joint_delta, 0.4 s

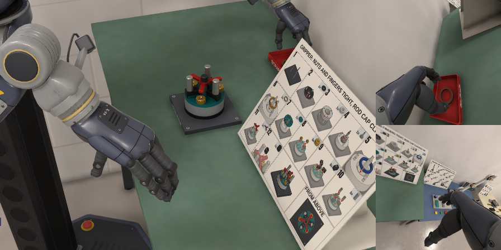R joints 90 72 -49 118 78 -99 15, 376 -379 327, 0 0 -100, 100 0 0, 96, tips 15 -12 123, 21 106 124, 4 106 125, -13 107 122, -28 104 102. L joints 63 73 -93 42 116 -55 -67, 568 478 66, 2 -1 -100, -85 52 -2, 59, tips 15 -9 124, 24 -83 126, 6 -83 126, -10 -41 66, -21 -39 59. Torso joints 652. Base. Camera 592 -873 865, -19 75 -64, 97 24 -2

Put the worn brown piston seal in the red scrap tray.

R499501501499500500500500t500500500 L641575463758467518647501t500500500i500500500m500500500r500500500l501500499 B500500500
